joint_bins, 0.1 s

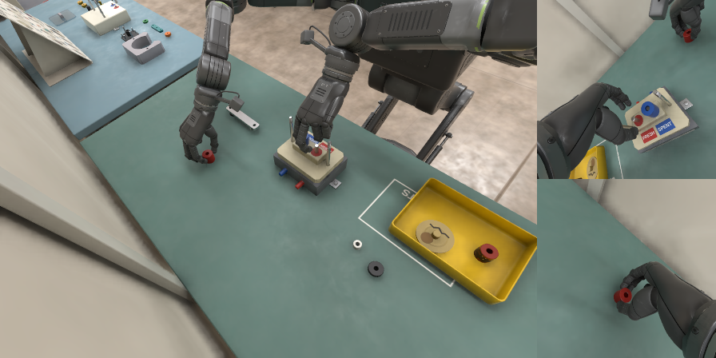R joints 112 44 -108 91 -113 56 -123, 636 -230 26, 0 0 -100, 100 -1 0, 24, tips 15 27 124, 24 65 125, 6 66 125, -10 40 65, -21 39 59. L joints 135 17 -108 114 -100 78 -86, 470 15 125, 1 10 -100, -100 1 -1, 44, tips 15 -17 124, 24 -76 126, 7 -76 125, -10 -41 60, -21 -39 55. Torso joints 176. Base. Camera 795 287 606, -31 -47 -83, -71 69 -13

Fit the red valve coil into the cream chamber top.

130 128 129 129 130 130 127 21 128 128 128 128 127 128 128 128 128 128 128 128 128 128 128 130 143 128 134 128 127 120 115 128 128 128 128 128 128 128 128 128 128 129 129 128 128 128 128 128 128 128
